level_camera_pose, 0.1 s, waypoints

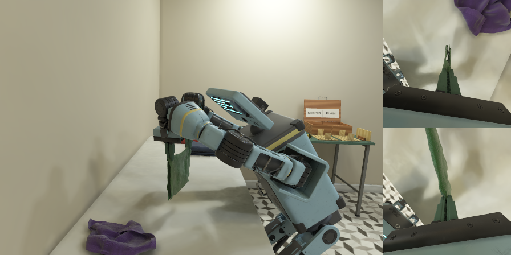R -6 321 1242, -4 99 -14, -94 1 34, 3. L -76 320 1049, 6 99 14, -95 1 33, 3. Base. Camera 597, 0 19 98, 100 -3 0
R498580561496599486406501534003 L481580512506599514405501533003 B500500500

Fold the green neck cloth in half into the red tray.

R502579556494599487410501544001 L479579509507599513410501543000
